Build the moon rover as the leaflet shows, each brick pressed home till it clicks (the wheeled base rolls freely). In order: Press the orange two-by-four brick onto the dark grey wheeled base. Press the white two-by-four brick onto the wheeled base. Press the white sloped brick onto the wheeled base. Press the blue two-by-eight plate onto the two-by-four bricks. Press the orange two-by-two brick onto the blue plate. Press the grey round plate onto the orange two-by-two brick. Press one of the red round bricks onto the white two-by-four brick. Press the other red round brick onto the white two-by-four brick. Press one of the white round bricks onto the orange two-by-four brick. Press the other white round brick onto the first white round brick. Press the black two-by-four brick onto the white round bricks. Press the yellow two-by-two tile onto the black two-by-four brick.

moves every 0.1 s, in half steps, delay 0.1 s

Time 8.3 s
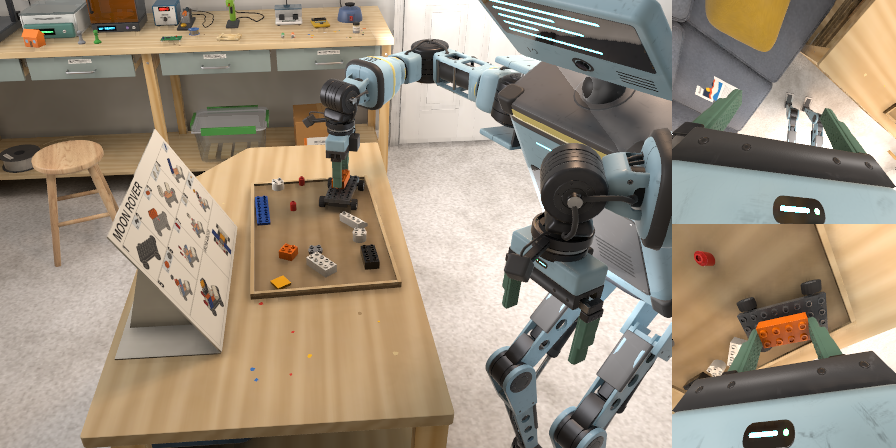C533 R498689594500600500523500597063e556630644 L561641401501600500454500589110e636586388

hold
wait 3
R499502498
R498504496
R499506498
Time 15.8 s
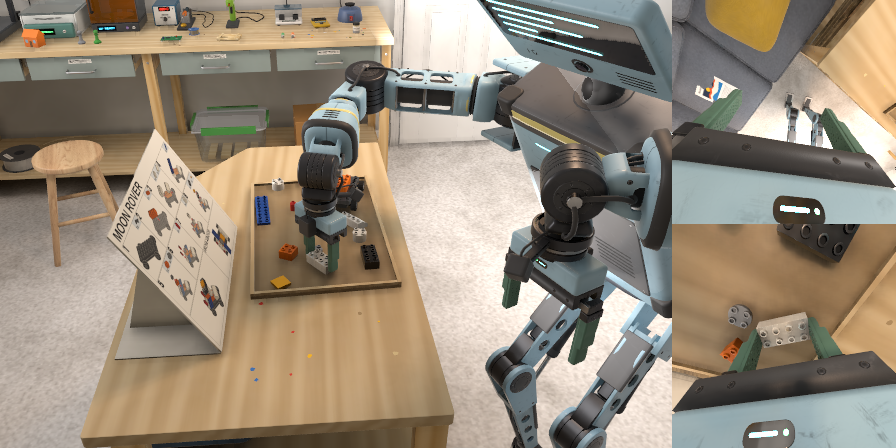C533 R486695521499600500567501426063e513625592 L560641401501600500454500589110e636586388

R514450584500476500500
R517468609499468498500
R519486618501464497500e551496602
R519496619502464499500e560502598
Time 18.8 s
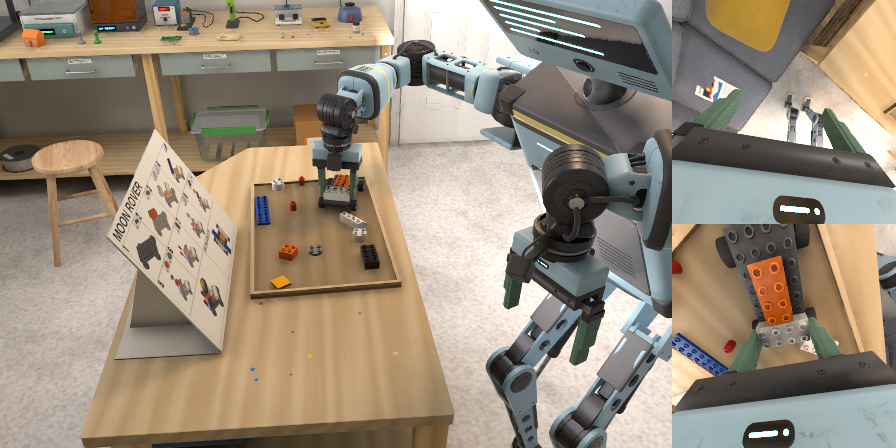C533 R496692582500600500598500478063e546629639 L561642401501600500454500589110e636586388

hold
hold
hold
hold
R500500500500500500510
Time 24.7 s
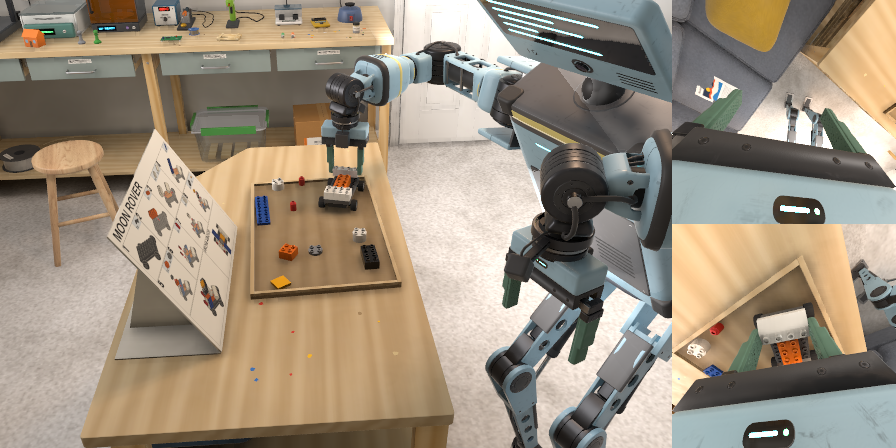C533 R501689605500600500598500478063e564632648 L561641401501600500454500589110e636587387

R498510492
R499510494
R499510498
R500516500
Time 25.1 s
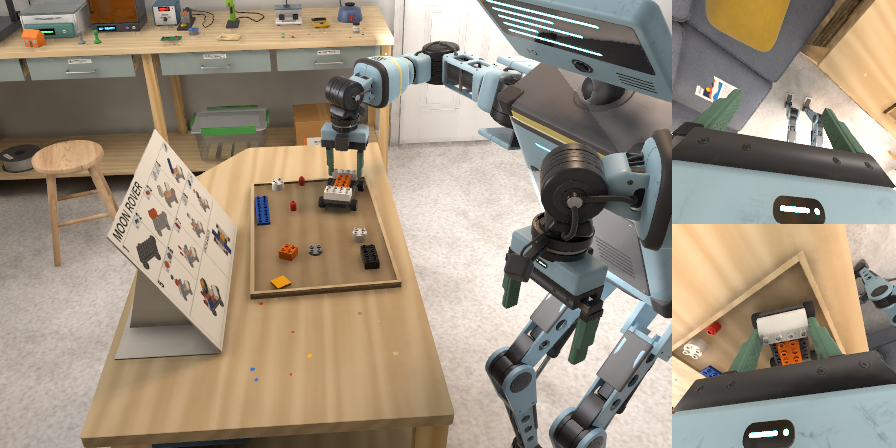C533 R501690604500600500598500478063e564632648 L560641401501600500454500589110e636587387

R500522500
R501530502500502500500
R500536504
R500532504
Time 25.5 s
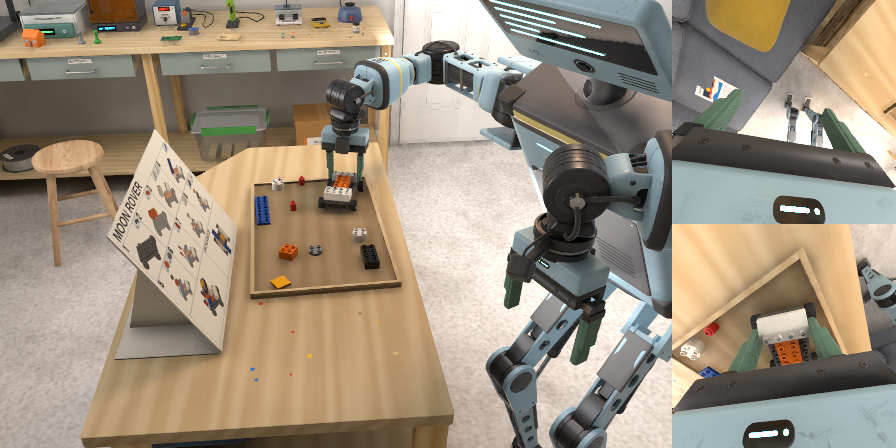C533 R501692603499600500598501478063e563632648 L561641401501600500454500589110e636587387

R500528504
R501514506
R501502506
R502498504
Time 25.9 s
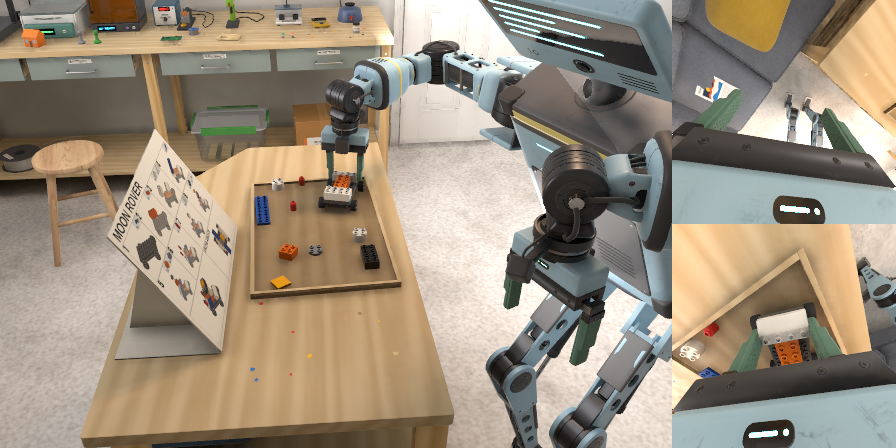C533 R501692604500600500598500478063e564632648 L561642401501600500454500589110e636587387

hold
hold
hold
hold
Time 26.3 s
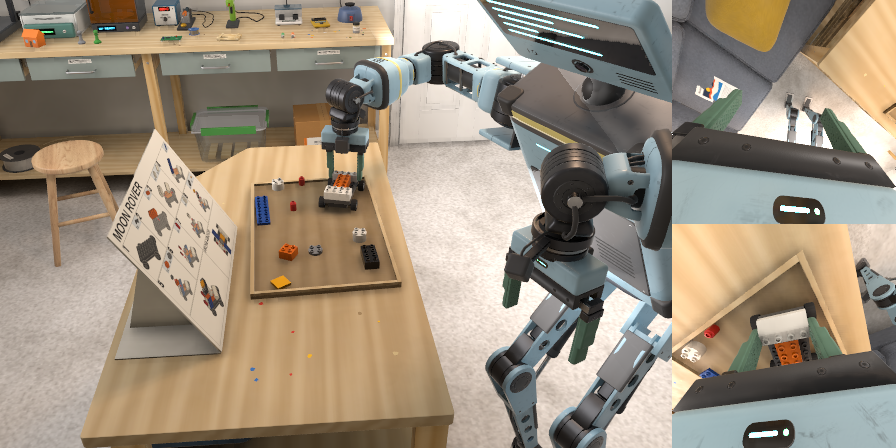C533 R501692604500600500597500477063e564632648 L561641401501600500454500589110e636587387

R500500500500500500510
R500500500500500500507
hold
hold
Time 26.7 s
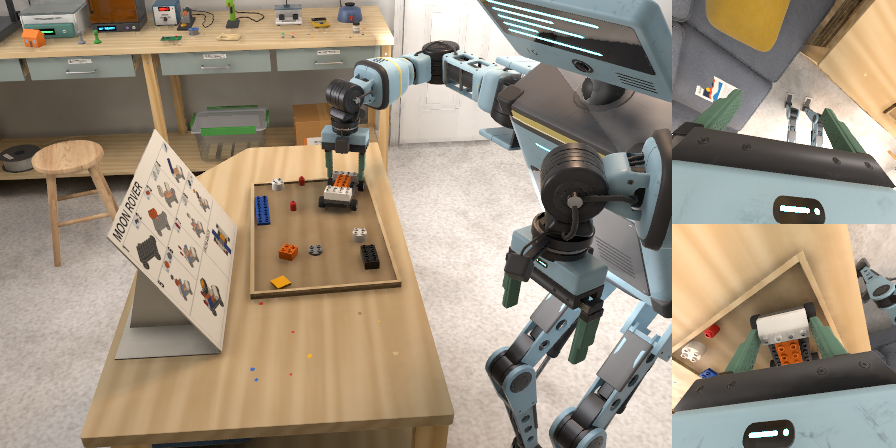C533 R501692604500600500597500478070e564632648 L561641401501600500454500589110e636587387

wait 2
R500478500
R494458496500498500500
R465456483500492500500
R432464468500486500500
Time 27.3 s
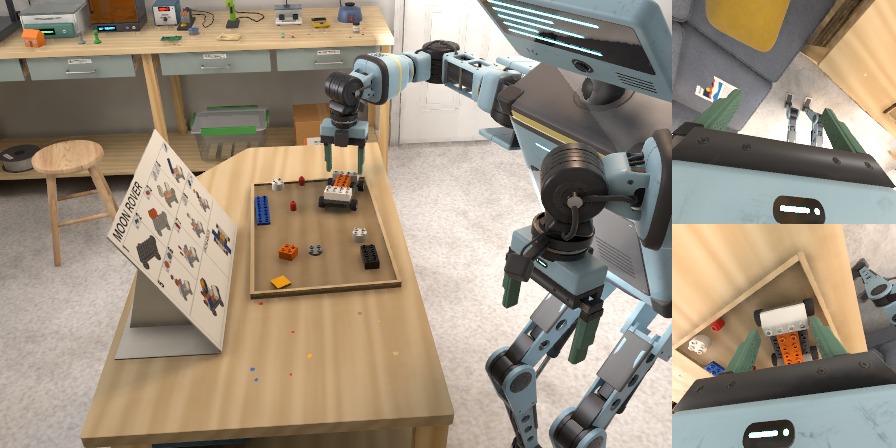C533 R498685602500600500598500480070e561631647 L561641401501600500454500589110e636587387

R410478455500482500500
R402492452500480500465
R399498451500478500500e408476438
R399500451501478502500e413474429
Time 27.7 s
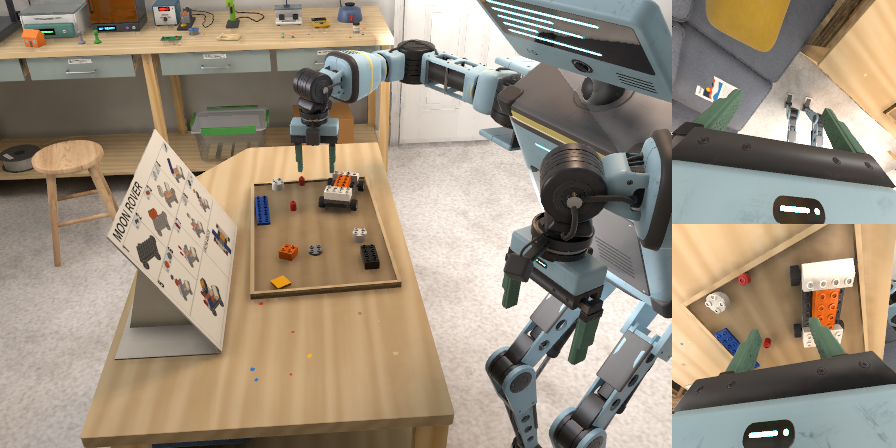C533 R480682594501600500600499492060e546628638 L560641401501600500454500589110e636587387

R397504452501480502500e419476423
R400512453501480502500
R409522457501482502500
R425538463499484503500
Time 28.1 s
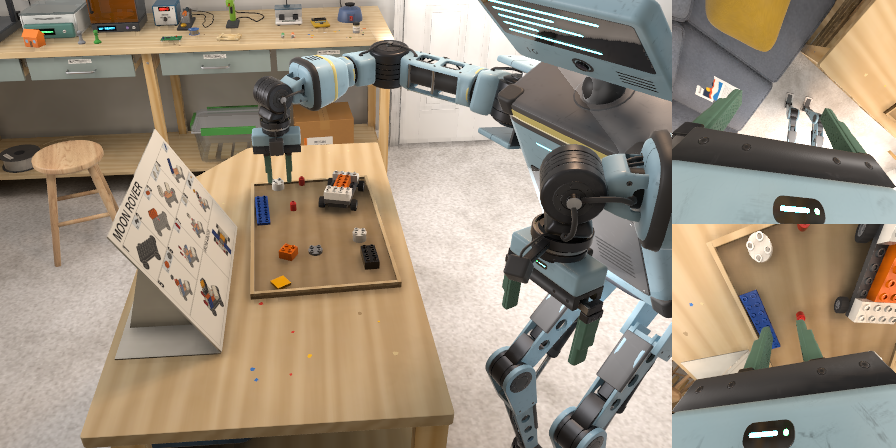C533 R458684583501600500600499508035e528624621 L561642401501600500454500589110e636587387

R451544477499490503500
R476538492501496502500
R493524499
hold
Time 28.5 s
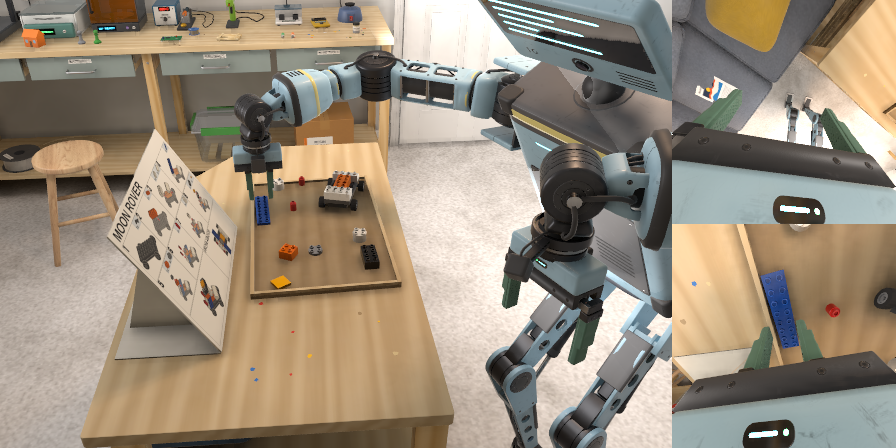C533 R449692579500600500599500514035e519627608 L560641401501600500454500589110e636587387

hold
hold
R498508505
R499518507500498500500
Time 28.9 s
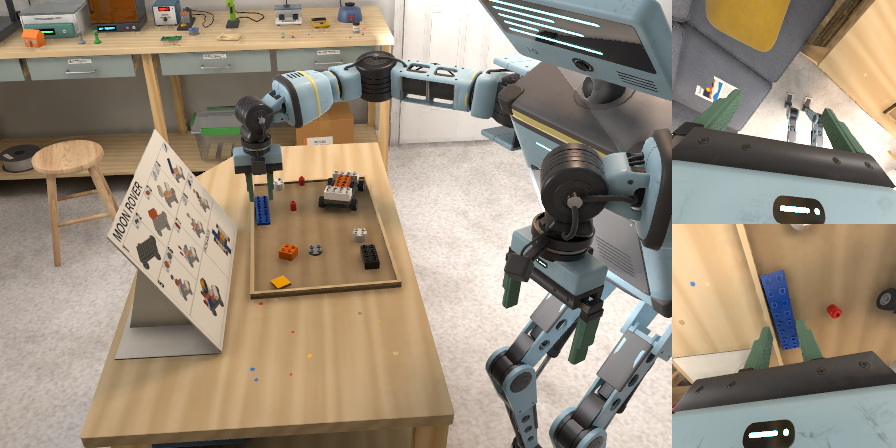C533 R449693579500600500599500514035e519627608 L561641401501600500454500589110e636587387

R500528504
R500532500
R500524500
R500512500
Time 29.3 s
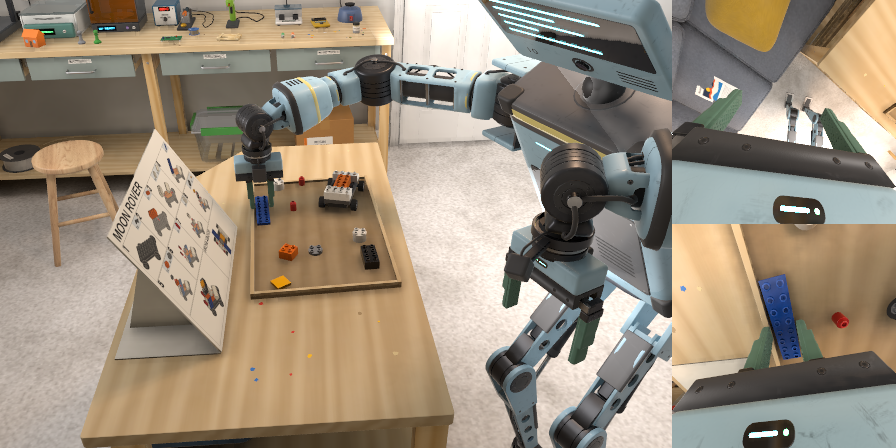C533 R449699580500600500599500515035e519629608 L561641401501600500454500589110e636587387

R500504500
R500502500
R500500500500500500480
hold
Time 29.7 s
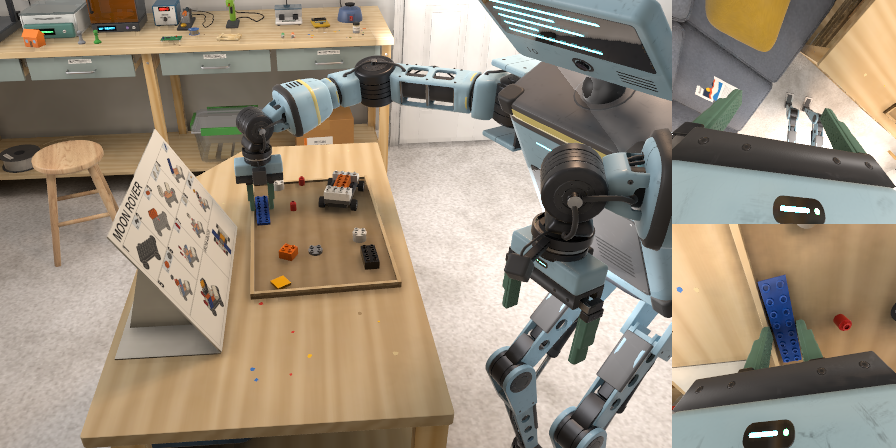C533 R449700580500600500599500515032e519629608 L561641401501600500454500589110e636587387

R500500500
hold
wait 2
R500480500
R507456501500496500500
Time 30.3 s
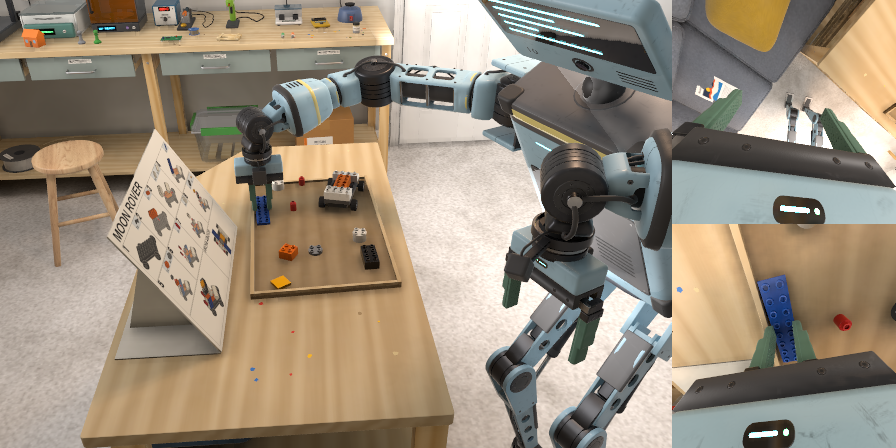C533 R449700580500600500599500515025e519629608 L561641401501600500454500589110e636587387

R528434507500482500500
R550428512500466500500
R570442515500452500500
R581464517499442498500
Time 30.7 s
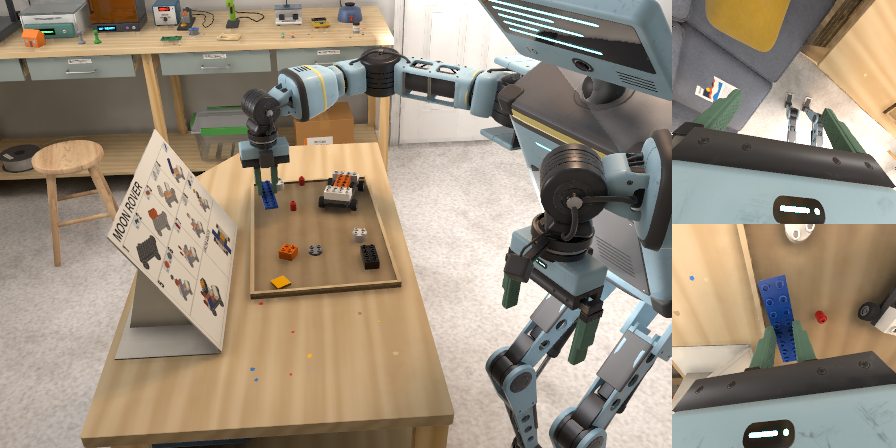C533 R456685581499600500595501532025e526624619 L561641401501600500454500589110e636587387

R586484517499438498500
R586494518501438497500
R588500518502438499500
R586502517500438500500
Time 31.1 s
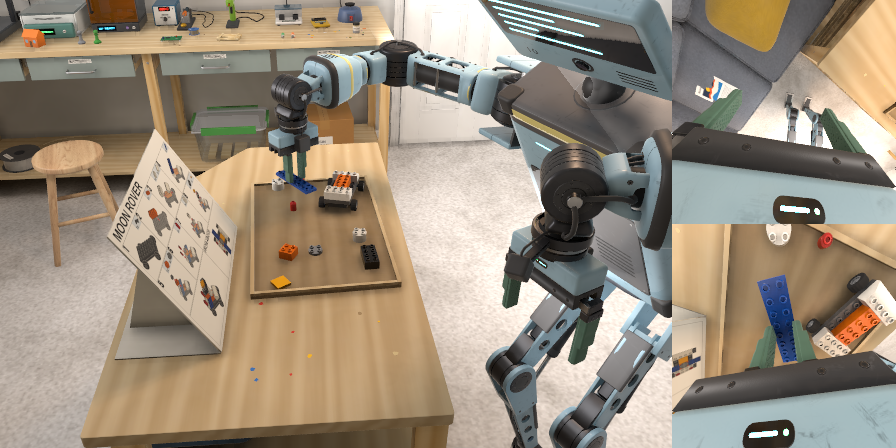C533 R473682585500600500574500567025e535625630 L561641401501600500454500589110e636587387

R583504516499442498500
R576504515501446497500
R559504512501456497500
R545504510499468498500
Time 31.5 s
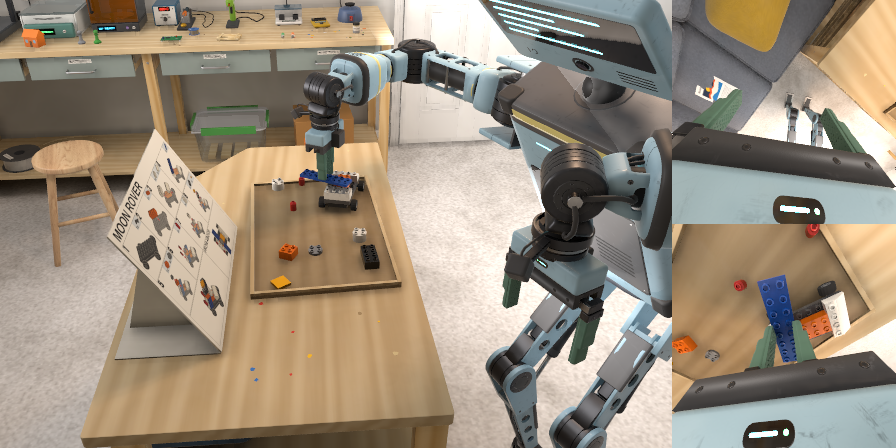C533 R490682588499600500539500592025e547628640 L561641401501600500454500589110e636587387

R529508506500480500500
R517510503500488500500
R507508501
hold
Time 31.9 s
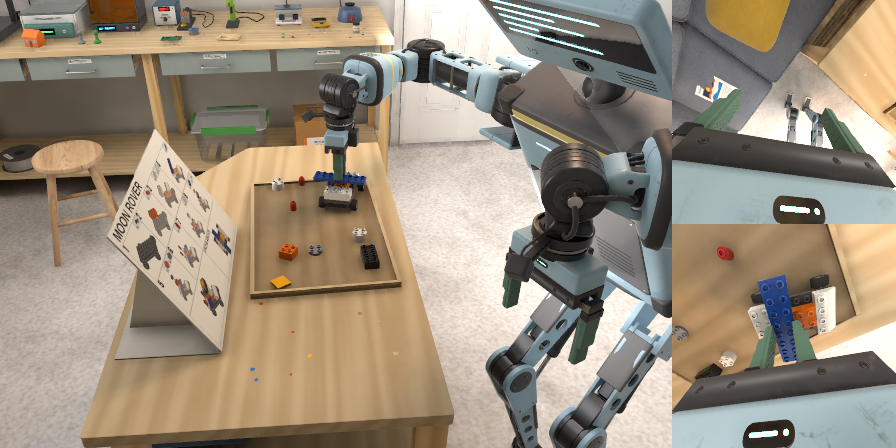C533 R497684590500600500522500598025e553629643 L561641401501600500454500589110e636587387

hold
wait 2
R500504500500498500500
R500508500
R500508500
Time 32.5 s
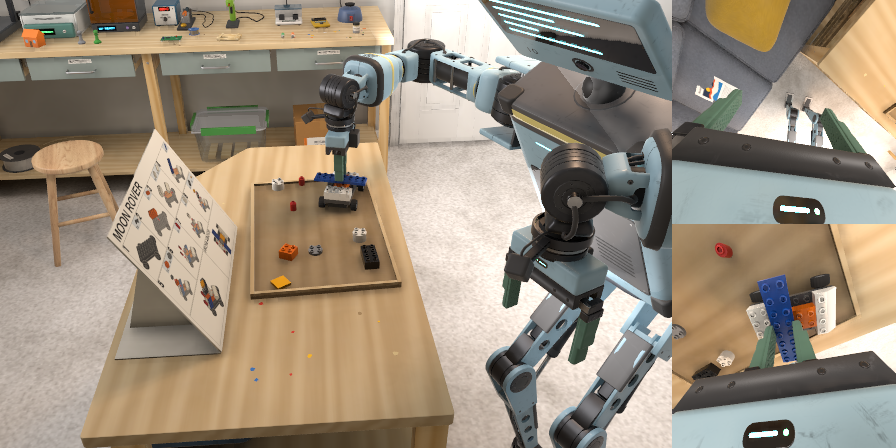C533 R498684590500600500521500598025e553629643 L561641401501600500454500589110e636587387

R498508501
R498512501
R500518500
R501524502
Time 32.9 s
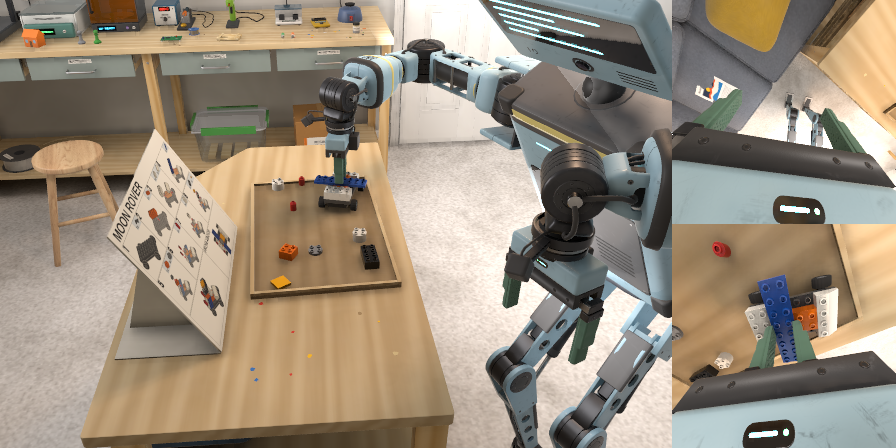C533 R497686590500600500521500598025e553629643 L561641401501600500454500589110e636587387

R501524502
hold
hold
R502510504
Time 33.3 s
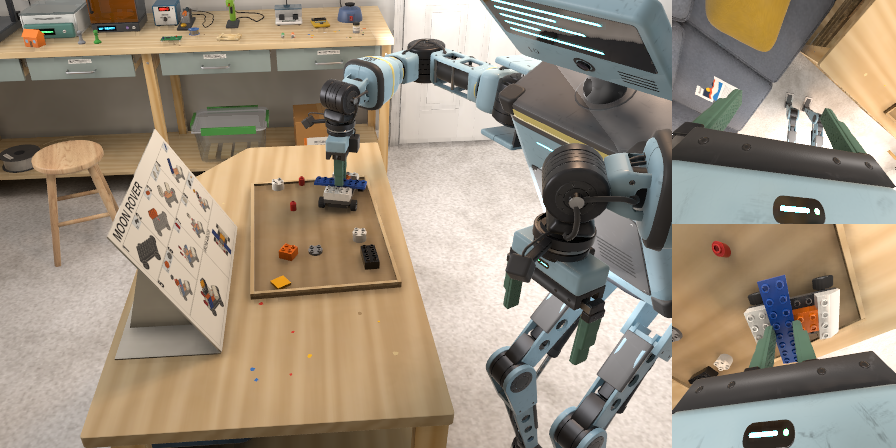C533 R497687589499600500521500598025e553629643 L561641401501600500454500589110e636587387

R502500504
R501498502
hold
hold
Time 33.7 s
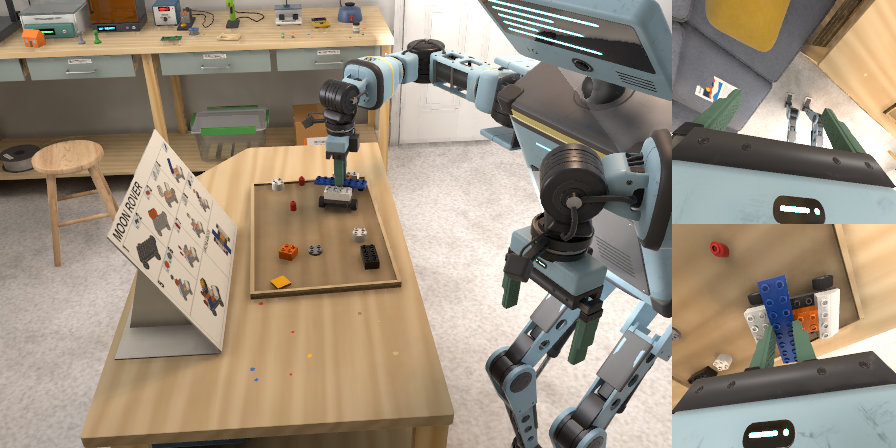C533 R497687590500600500521500598025e553629643 L560641401501600500454500589110e636587387

R500498500500500500510
R500498500500500500507
hold
R500500500
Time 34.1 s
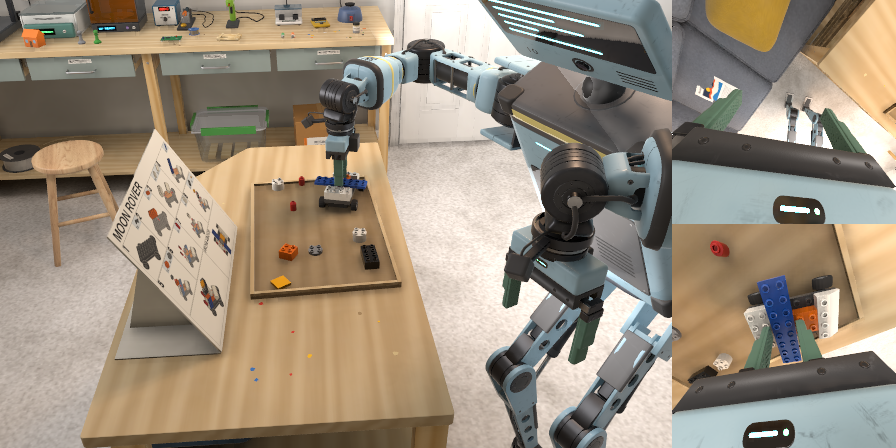C533 R498687590500600500521500598032e553629643 L561641401501600500454500589110e636587387

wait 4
R500480500
R497460495
R484456466500504500500
R466464434500506500509
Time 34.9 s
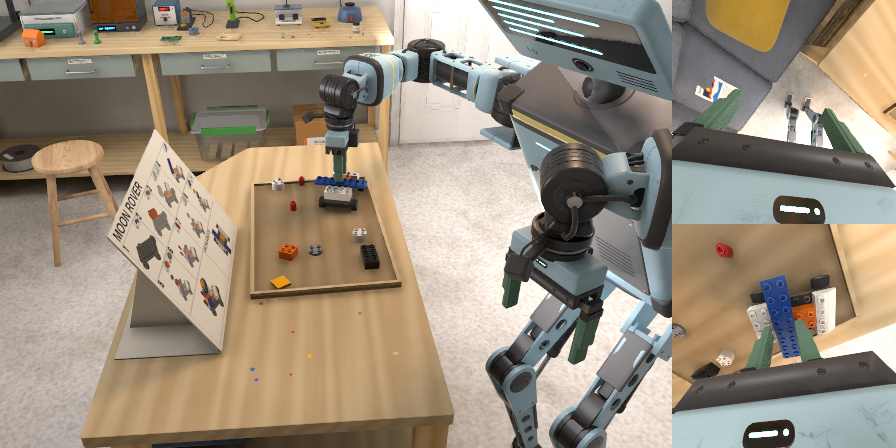C533 R497681589500600500522500598032e550628641 L561641401501600500454500589110e636587387

R454478413500508500500
R450492404500510500500
R450498400500510500500
R450500400500510500500e423484417
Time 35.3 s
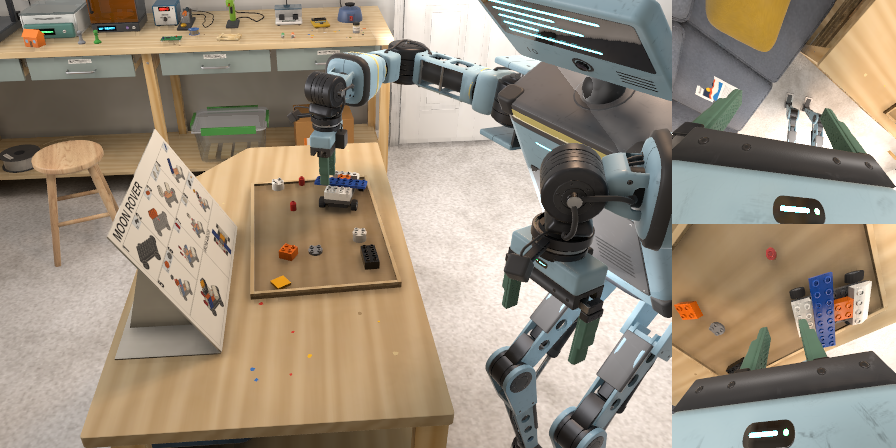C533 R488677572500600500527500596041e537626631 L560641401501600500454500589110e636587387

R449500403500510500500
R449500403500510500500
R451512402500510500500
R453526407499508503500
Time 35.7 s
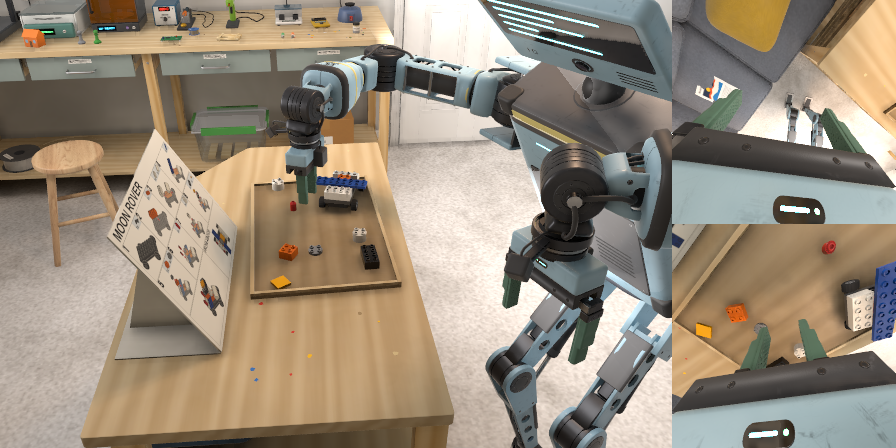C533 R477677551501600500535499594041e522624613 L561641401501600500454500589110e636587387

R461546423499508503500
R470562446
R482560471
R493544490498502501500
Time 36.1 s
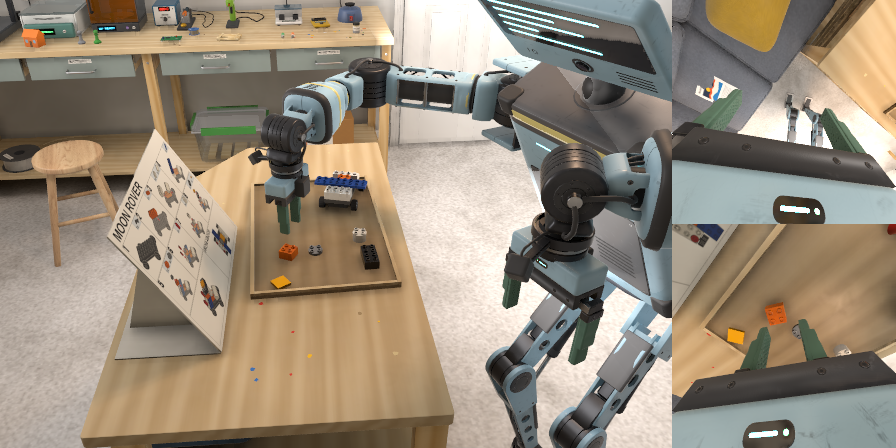C533 R468688533500600501540499592041e513628594 L561641401501600500454500589110e636587387

R499522498
R500508500
hold
hold
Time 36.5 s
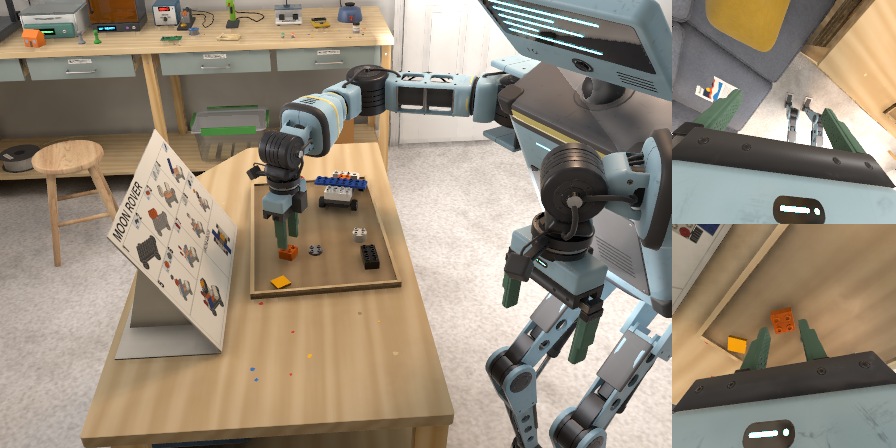C533 R468693532500600500541500591041e513629594 L561641401501600500454500589110e636587387

R498510501
R497520499502498499500
R497530499
R499534498e500506496
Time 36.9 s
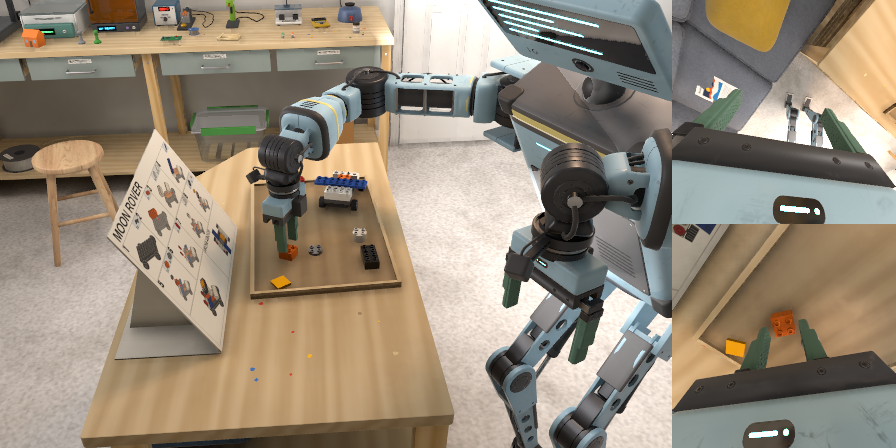C533 R467695532500600500540499592041e513630593 L561641401501600500454500589110e636587387

R500526500
R500512500
hold
hold
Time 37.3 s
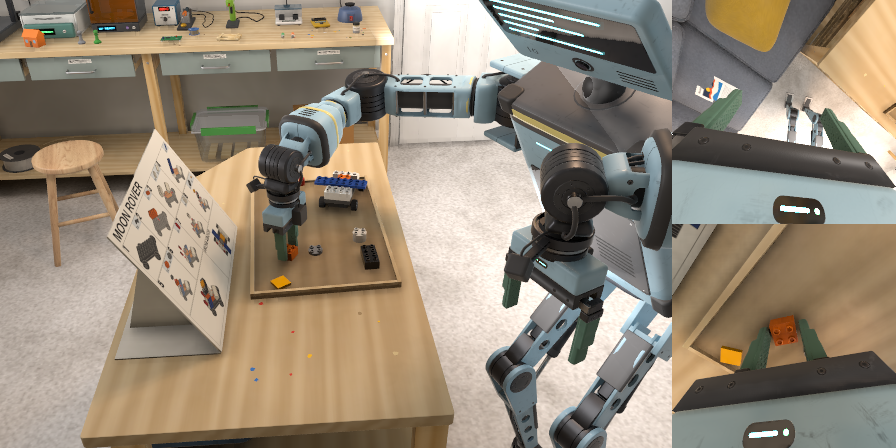C533 R467700532500600500540499592041e513632592 L561641401501600500454500589110e636587387

R500500500500500500480
hold
hold
hold
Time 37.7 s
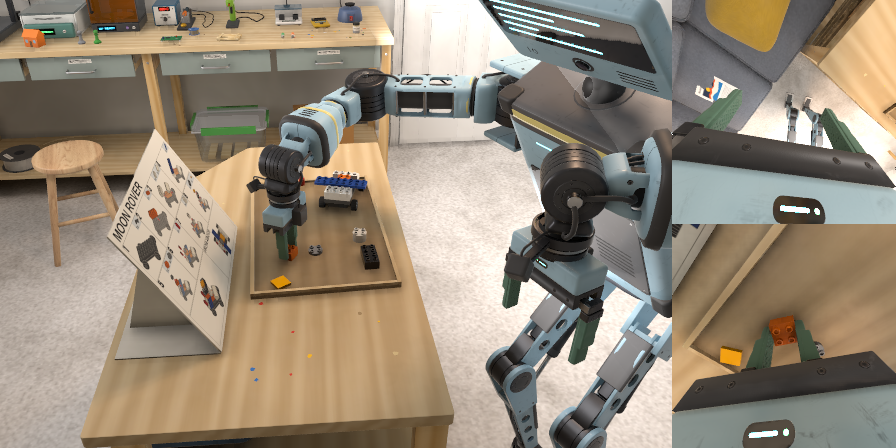C533 R467700532500600500540499592031e513632592 L561641401501600500454500589110e636587387

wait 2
R501478502
R503452507
R513430523500498500500
R524422546500496500500
